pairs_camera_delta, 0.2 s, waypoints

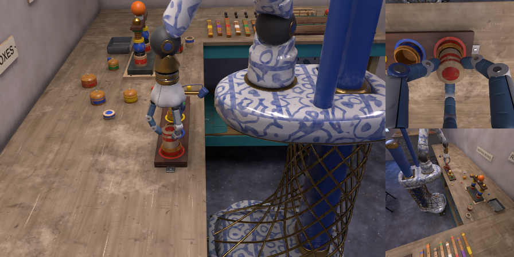R -61 4 1063, 1 84 55, -53 47 -71, 36, tips 0 -24 144, 23 13 145, -23 14 145. Base. Camera 1517, -2 -83 -55

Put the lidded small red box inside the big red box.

position x=+0 y=+11 z=+7 grip=-15 thumb thumb_x=+0 thumb_y=+34 thumb_z=-21 index index_x=-43 index_y=-25 index_z=-35 middle middle_x=+41 middle_y=-24 middle_z=-35 | base forward=+0 left=+0 turn_left=+0.0
